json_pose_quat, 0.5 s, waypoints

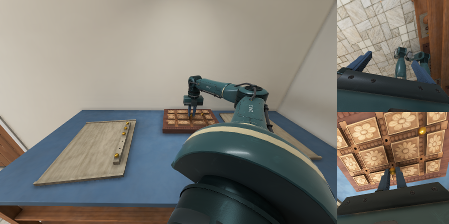R 301 -693 88, 0 0 -100, -84 -54 0, 17. L 300 280 148, 1 1 -100, 0 -100 -1, 110. Base. Head -57 30. Camera 78 -76 471, 47 -73 -50, -84 -54 0
{"right": {"position": [0.301, -0.693, 0.088], "rotation": [0.001, 0.876, -0.482, -0.001], "gripper": 0.017}, "left": {"position": [0.300, 0.280, 0.148], "rotation": [0.003, -1.000, 0.000, -0.004], "gripper": 0.110}, "base": [0.000, 0.000, 0.000], "head": [-0.999, 0.522]}

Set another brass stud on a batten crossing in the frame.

{"right": {"position": [0.302, -0.693, 0.072], "rotation": [0.005, 0.876, -0.482, 0.005], "gripper": 0.009}, "left": {"rotation": [0.000, -1.000, 0.000, 0.000]}, "head": [-0.996, 0.520]}
